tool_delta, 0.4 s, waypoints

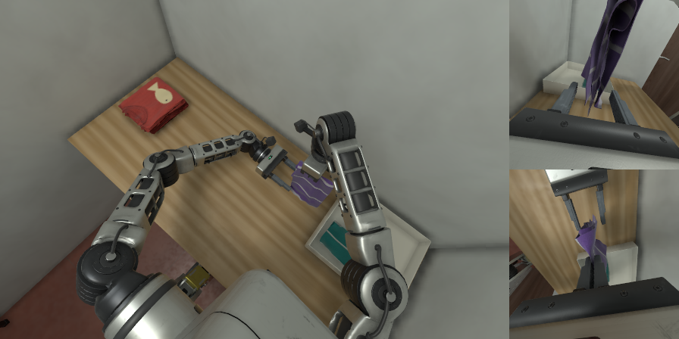R 211 583 206, 12 99 -10, 64 0 77, 3. L 185 716 230, 77 4 -64, -64 0 -77, 59. Base. Camera 1653, 7 94 35, 100 -8 0

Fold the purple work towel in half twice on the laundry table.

R500500500500500500501 L501500529500502500500
